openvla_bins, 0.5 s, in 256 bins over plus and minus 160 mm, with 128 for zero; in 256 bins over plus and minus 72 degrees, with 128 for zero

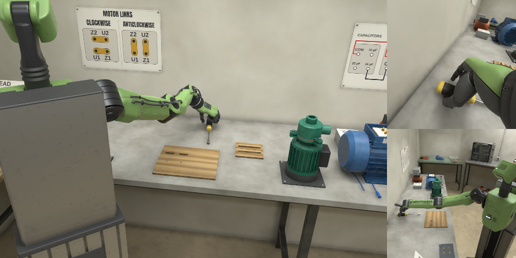R 84 -41 1713, 2 65 76, 100 6 -8, 34, tips 15 13 124, 15 80 125, 7 44 74, -10 40 66. Base. Camera 767, 2 -89 -46

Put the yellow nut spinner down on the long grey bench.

122 81 91 128 144 136 89 128 128 128 128 128 128 128 128 128 128 128 128 128 128 128
